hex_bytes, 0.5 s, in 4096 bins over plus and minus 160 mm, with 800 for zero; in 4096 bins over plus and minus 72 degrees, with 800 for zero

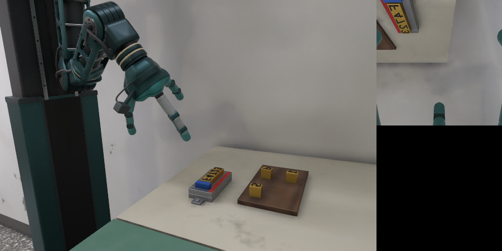R -59 126 633, 27 83 49, -56 -28 78, 148, tips 0 -84 153, 73 42 153, -73 42 153. Camera 1129, -1 22 98, 100 4 0

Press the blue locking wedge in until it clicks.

done
